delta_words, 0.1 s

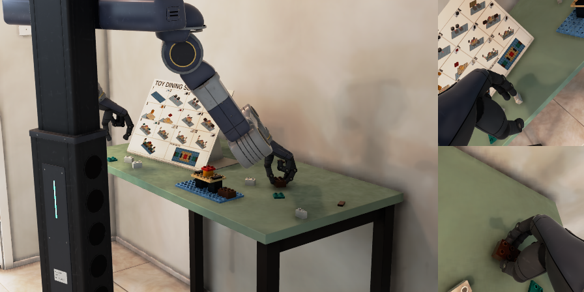R 183 627 2055, 0 100 0, 97 0 24, 25, tips 15 27 124, 23 68 125, 6 68 125, -10 41 58, -21 41 53. L -347 526 2239, 0 100 0, -93 0 -37, 41, tips 15 -18 124, 24 -75 126, 7 -75 126, -10 -40 66, -21 -39 60. Base. Camera 1413, 0 24 97, 100 1 0

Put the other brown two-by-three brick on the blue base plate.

R left 10 up 11 away 20 ccw 1 close 14t503533486i498482494m500483493r499501499l500501498 L right 0 open 1t500500500i499500500m500500500r500500500l500500500 B500500500
